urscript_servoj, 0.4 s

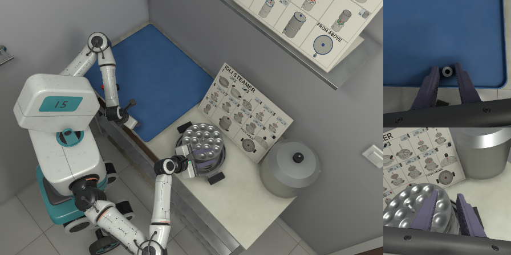R joints 109 68 -93 129 -126 68 89, 554 -256 1058, 84 5 -54, -16 -93 -34, 38. L joints 117 22 -117 136 -101 79 138, 358 127 865, 38 18 -91, 42 -91 0, 32. Torso joints 290. Base. Camera 153 -692 2394, 26 39 -88, 89 -45 6
servoj([1.8945, 1.1897, -1.6173, 2.2474, -2.1971, 1.1788, 1.5525]) # right
rq_move(180) # right
servoj([2.0445, 0.3794, -2.0377, 2.3775, -1.7682, 1.3844, 2.4079]) # left
rq_move(192) # left
set_torso([0.290])
set_base([0.000, 0.000, 0.0000])

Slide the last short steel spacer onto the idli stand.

servoj([2.0347, 0.3735, -2.0429, 2.3734, -1.7775, 1.3852, 2.4209]) # left
rq_move(255) # left
set_base([0.000, 0.000, -0.0004])
